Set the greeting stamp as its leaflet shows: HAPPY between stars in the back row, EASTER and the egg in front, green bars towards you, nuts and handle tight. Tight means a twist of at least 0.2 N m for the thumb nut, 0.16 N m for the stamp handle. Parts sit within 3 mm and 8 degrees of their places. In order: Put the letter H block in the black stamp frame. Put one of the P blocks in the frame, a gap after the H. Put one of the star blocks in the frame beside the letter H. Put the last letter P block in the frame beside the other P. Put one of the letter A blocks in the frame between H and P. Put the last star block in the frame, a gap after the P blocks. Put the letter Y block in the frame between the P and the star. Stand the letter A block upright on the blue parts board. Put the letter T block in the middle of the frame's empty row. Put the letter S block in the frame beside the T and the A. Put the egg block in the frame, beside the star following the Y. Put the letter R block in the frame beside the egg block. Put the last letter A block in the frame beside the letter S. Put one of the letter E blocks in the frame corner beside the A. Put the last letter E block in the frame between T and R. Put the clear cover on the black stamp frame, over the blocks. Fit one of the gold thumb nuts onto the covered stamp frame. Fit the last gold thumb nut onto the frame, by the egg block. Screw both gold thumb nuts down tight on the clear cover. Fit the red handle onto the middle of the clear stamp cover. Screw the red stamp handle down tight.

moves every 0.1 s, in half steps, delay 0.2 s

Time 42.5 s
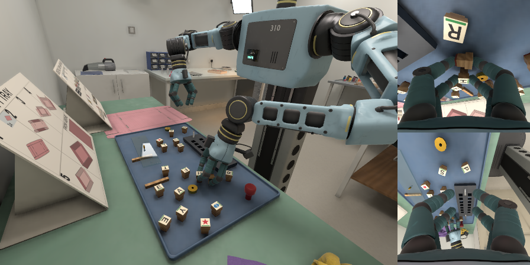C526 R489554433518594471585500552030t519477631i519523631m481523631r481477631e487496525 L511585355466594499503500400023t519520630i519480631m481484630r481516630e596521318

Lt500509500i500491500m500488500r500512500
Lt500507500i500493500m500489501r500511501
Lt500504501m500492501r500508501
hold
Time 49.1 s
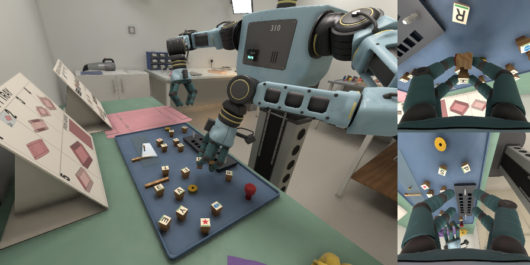C526 R489554433518594471585500552030t519477631i519523631m481523631r481477631e487496525 L510572357466594500501500400022t519519630i519480630m481485629r481515629e593517316

L436504606t500486495i500523491m500517492r500482492
L446526591
L460544569t500484494i500526489m500520490r500479490
L479556543t500482493i500529486m500523488r500476488
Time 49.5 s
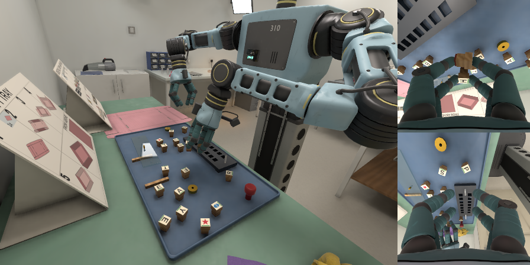C526 R488554433518594471585500552030t519477631i519523631m481523631r481477631e487496525 L501568371466594499502500400022t519519630i519480630m481485629r481515629e577521322

L492562521t500480492i500531484m500526486r500474486
L499556508
L502546502
L502528500t500481492i500530485m500525487
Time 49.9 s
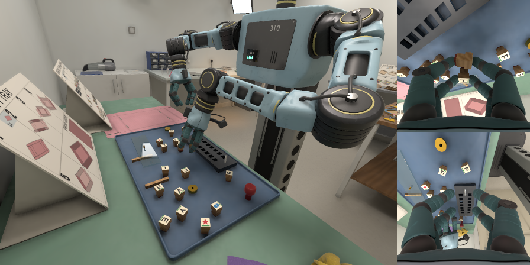C526 R488554433518594471585500552030t519477631i519523631m481523631r481477631e487496525 L495575380466594499502500400022t519519630i519481630m481485629r481515629e570526328

Lt500483494i500527488m500522490r500478489
Lt500487496i500521492m500516493r500483493
hold
Li500521491
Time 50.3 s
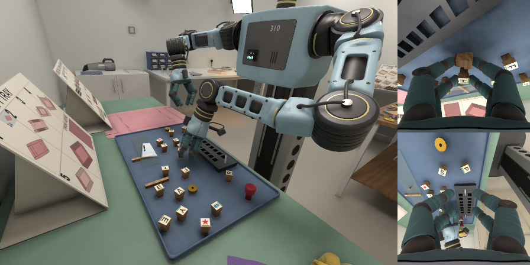C526 R488554433518594471585500552030t519477631i519523631m481523631r481477631e487496525 L495581380466594499502500400022t519519630i519481630m481485629r481515629e571528330

hold
hold
L502504500
L502510500500498500500t500487495i500520492m500515493r500484493
L502514500
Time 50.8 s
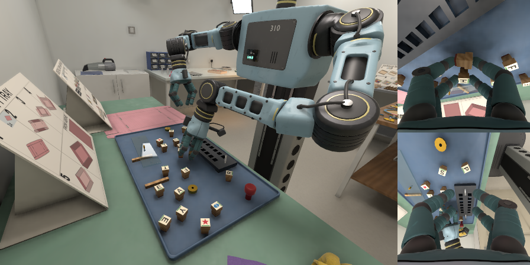C526 R488554433518594471585500552030t519477631i519523631m481523631r481477631e487496525 L495581380466594499502500400022t519519631i519480630m481485629r481516630e571528330

L502514500
L502512500
L504510500
L504508500
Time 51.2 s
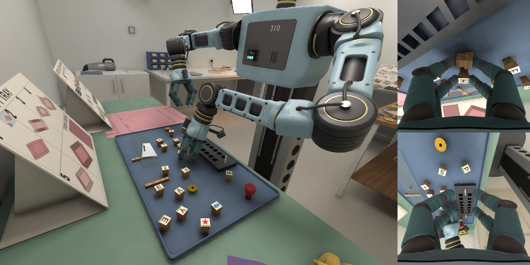C526 R488554433518594471585500552030t519477631i519523631m481523631r481477631e487496525 L495584380466594499503500400022t519519630i519480630m481485629r481516630e571529330

Li500521491m500516493r500483492
hold
hold
hold
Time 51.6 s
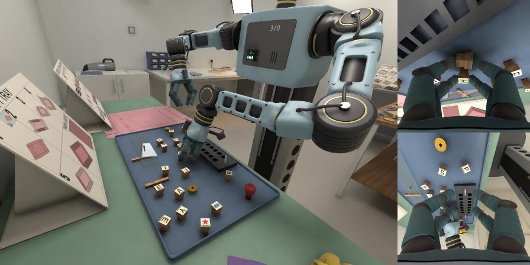C526 R488554433518594471585500552030t519477631i519523631m481523631r481477631e487496525 L495585380466594499503500400022t519519630i519480630m481485629r481515630e571529330

L502498500t500493498i500511497m500508497r500491497
Lt500499500i500499500m500501500r500501500
Lt500502500i500498500m500498500r500502500
Lt500504500i500496500m500496500r500504500
L502498500t500509500i500492500m500490500r500510500
Lt500509500i500492500m500489501r500511501
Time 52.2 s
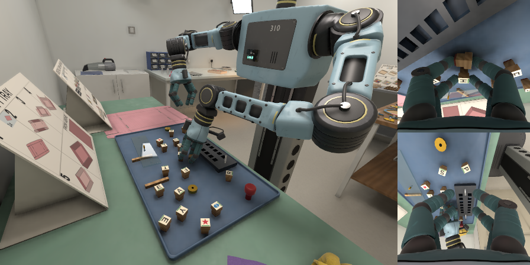C526 R488554433518594471585500552030t519477631i519523631m481523631r481477631e487496525 L495585380466594499503500400026t519520631i519478631m481484630r481517630e571529330

Lt500506500i500495500
Lt500502500
hold
hold
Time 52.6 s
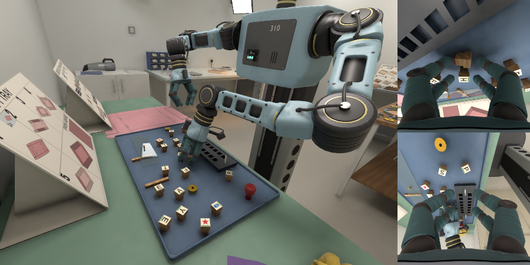C526 R488554433518594471585500552030t519477631i519523631m481523631r481477631e487496525 L495585380466594499503500400042t519529631i519471631m481474630r481527631e571529330

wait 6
L502486500
L502472500
L502452500e491480489
L502438500
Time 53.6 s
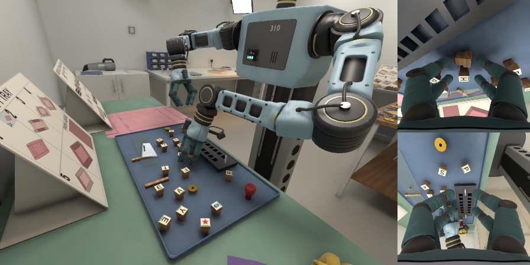C526 R488554433518594471585500552030t519477631i519523631m481523631r481477631e487496525 L495584380466594499503500400042t519529631i519471631m481472631r481529631e571529330

L502432500
L502438502
hold
L502484502500498500500
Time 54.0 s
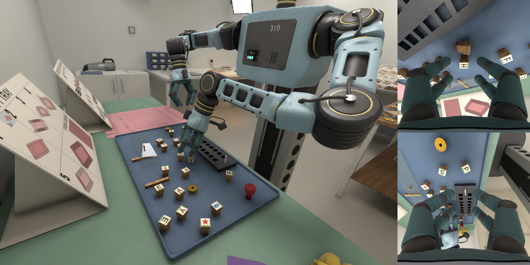C526 R488554433518594471585500552030t519477631i519523631m481523631r481477631e487496525 L495575380466594499503500400042t519529631i519471631m481472631r481529631e570526329

L502510502
L502526500
L502532500
L502530500
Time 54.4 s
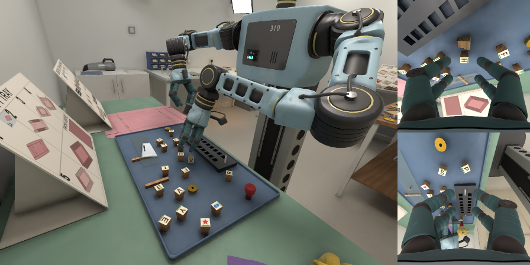C526 R488554433518594471585500552030t519477631i519523631m481523631r481477631e487496525 L495572380466594499503500400042t519529631i519471631m481472631r481529631e569525328

L504520500
hold
L502504500
hold
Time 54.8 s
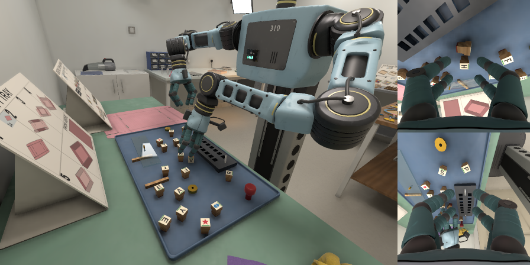C526 R488554433518594471585500552030t519477631i519523631m481523631r481477631e487496525 L495577380466594499503500400042t519529631i519471631m481472631r481529631e570527329

hold
hold
L504506500500502500500
L504514500
L504524500
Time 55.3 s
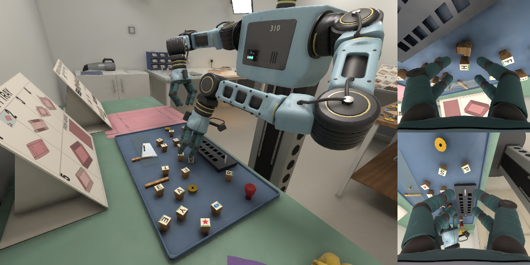C526 R488554433518594471585500552030t519477631i519523631m481523631r481477631e487496525 L495577380466594499503500400042t519529631i519471631m481472631r481529631e570527329

L502530500
L502530502
L502528500
L502522500
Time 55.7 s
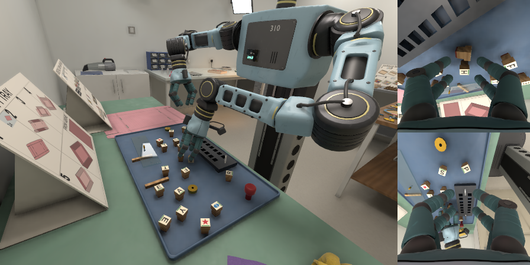C526 R488554433518594471585500552030t519477631i519523631m481523631r481477631e487496525 L495581381466594499503500400042t519529631i519471631m481472631r481529631e571528330

L502516500
L502510500
hold
L504502500
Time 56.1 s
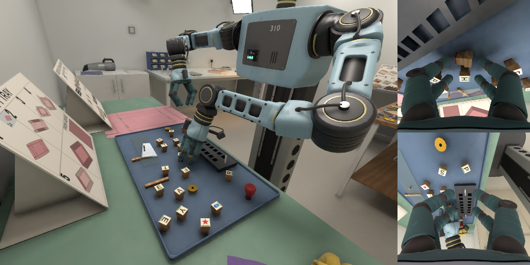C526 R488554433518594471585500552030t519477631i519523631m481523631r481477631e487496525 L495585381466594499503500400042t519529631i519471631m481472631r481529631e571529330

hold
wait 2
Lt500495500i500505500m500505500r500495500
Lt500488500i500512500m500511500r500488500
L502500500
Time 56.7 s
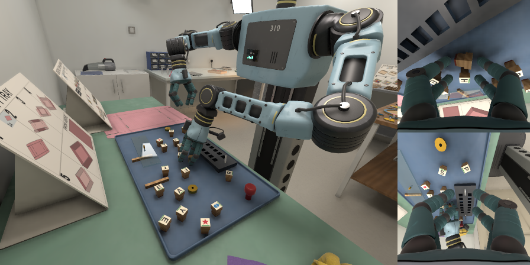C526 R488554433518594471585500552030t519477631i519523631m481523631r481477631e487496525 L495585381466594499503500400042t519529631i519471631m481472631r481529631e571529330

Lt500494499i500511498m500510498r500489498
Lt500485494i500524490m500524490r500477490
Lt500476488i500537479m500534480r500467480
Li500534481m500530483r500470483
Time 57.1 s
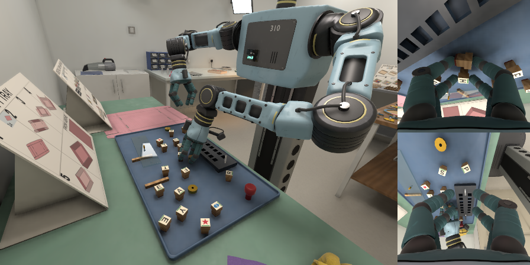C526 R488554433518594471585500552030t519477631i519523631m481523631r481477631e487496525 L495585381466594499503500400025t519520631i519479631m481483630r481517630e571529330

Lt500478490
Li500534481
Lt500478490i500535480m500529483r500470483
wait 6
L502496500
L502484500
L502468500
